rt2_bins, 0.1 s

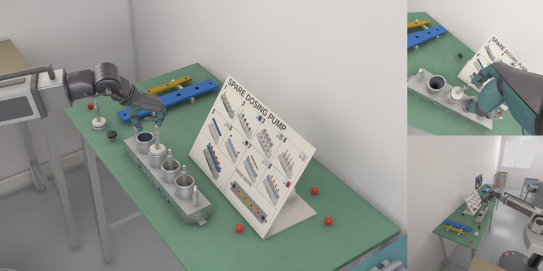R 655 -159 211, 1 0 -100, 100 0 1, 41, tips 15 19 122, 24 76 123, 6 76 123, -8 31 78, -18 32 70. Base. Camera 159 -1388 1220, 38 68 -63, 87 -49 -1

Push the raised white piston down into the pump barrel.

0 127 128 126 128 128 128 141 128 128 128 128 128 128 128 128 128 128 128 128 128 128 128 128 128 128
